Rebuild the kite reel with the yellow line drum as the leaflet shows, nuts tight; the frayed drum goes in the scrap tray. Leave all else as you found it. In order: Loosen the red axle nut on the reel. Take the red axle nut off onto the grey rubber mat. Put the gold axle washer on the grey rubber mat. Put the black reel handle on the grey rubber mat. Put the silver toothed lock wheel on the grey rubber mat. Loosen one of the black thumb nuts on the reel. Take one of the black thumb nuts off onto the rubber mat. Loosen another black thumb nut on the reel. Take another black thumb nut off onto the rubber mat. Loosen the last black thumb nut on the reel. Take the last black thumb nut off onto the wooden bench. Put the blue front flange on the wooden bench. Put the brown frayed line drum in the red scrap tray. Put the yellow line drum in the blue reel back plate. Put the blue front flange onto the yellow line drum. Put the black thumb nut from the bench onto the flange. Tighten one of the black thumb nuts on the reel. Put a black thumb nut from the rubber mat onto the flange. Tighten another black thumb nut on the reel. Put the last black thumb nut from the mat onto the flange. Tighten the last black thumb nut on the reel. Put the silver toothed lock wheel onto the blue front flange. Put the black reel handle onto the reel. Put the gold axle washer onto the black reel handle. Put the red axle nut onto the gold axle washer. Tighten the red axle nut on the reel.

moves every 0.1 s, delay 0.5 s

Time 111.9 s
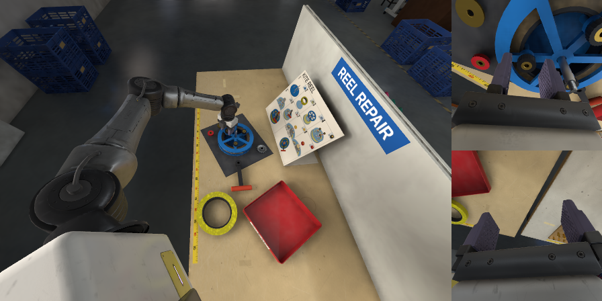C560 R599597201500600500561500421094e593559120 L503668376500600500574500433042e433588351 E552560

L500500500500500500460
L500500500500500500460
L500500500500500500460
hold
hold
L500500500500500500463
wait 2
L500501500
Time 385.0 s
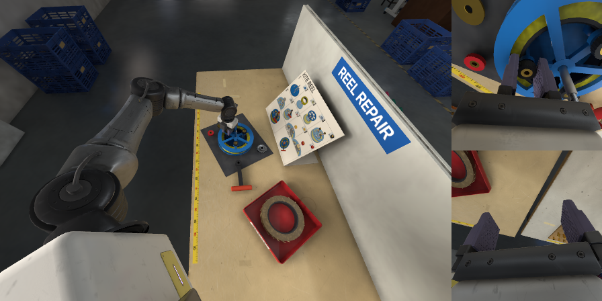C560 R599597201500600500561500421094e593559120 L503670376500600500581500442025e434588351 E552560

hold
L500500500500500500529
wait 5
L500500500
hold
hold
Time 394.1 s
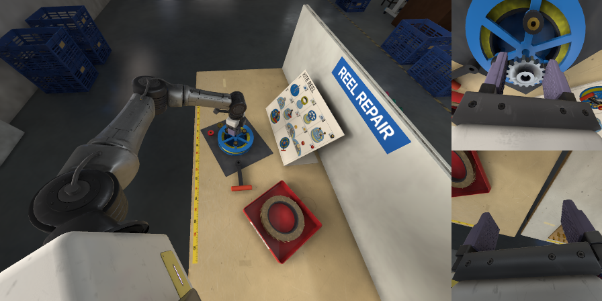C560 R599597201500600500561500421094e593559120 L512659370500600500553500585053e437587352 E552560

L500506500
L500505500
L500505500
L500505500
L500506500
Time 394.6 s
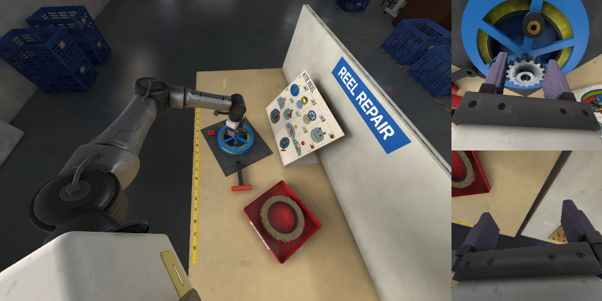C560 R599597201500600500561500421094e593559120 L512663370500600500553500585053e438589351 E552560

L500506500
L500506500
L500506500
L500506500
L500505500
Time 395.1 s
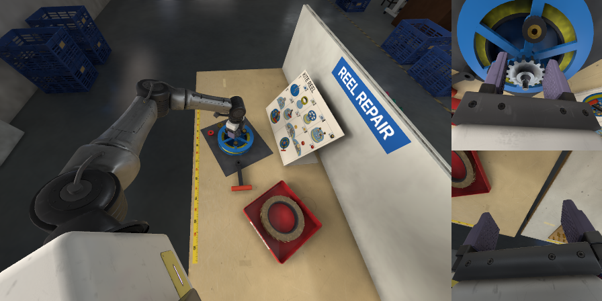C560 R599597201500600500561500421094e593559120 L512665370500600500553500585053e438590351 E552560

L500504500
hold
hold
L500500500500500500511
hold
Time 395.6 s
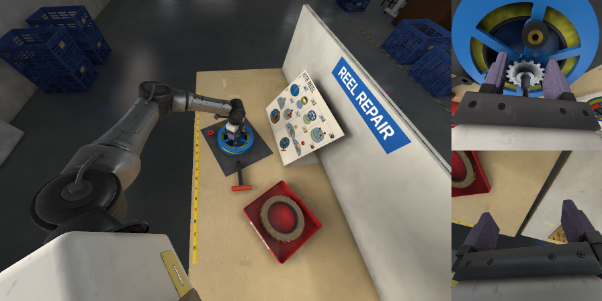C560 R599597201500600500561500421094e593559120 L512669370500600500553500585053e439592351 E552560

hold
hold
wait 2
L500497500
L500489500
L500479500e496487503
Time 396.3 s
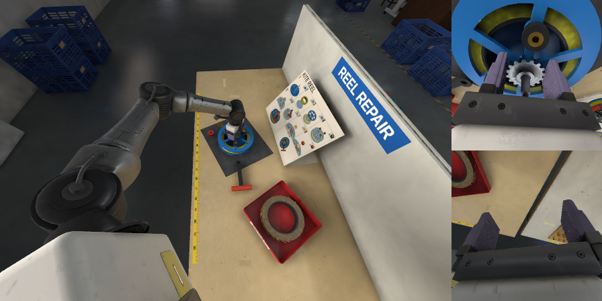C560 R599597201500600500561500421094e593559120 L512670370500600500553500585054e439592351 E552560

L500468500
L501464494500504501500
L503471479500515500500
L505486463500526500500
L505503454500531500500
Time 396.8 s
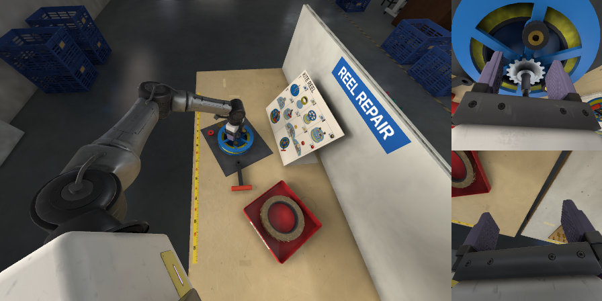C560 R599597200500600500561500421094e593559120 L512667370500600500553500585064e438589351 E552560

L506516452499533501500
L506524455499532501500
L505527457500530500500e513511498
L505528459500528500500
L504527465500525500500
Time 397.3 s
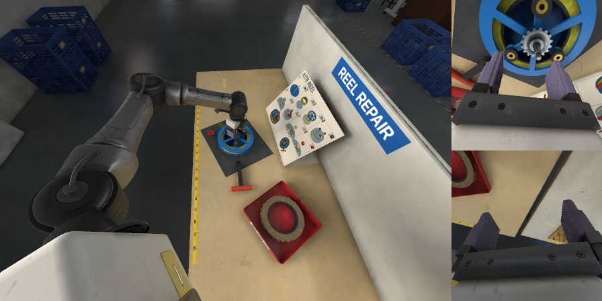C560 R603598200500600500561500421094e596560119 L516655359500600501572499569064e438587351 E552560

L503523474499518500500
L502517485499510500500
L500509494500504500500
hold
hold
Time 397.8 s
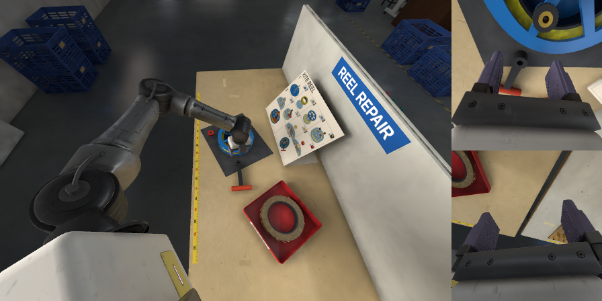C560 R599597201500600500561500421094e593559120 L516667337499600501598500521064e442592351 E552560

hold
hold
L500509500500500500488
L500518500
L500523499
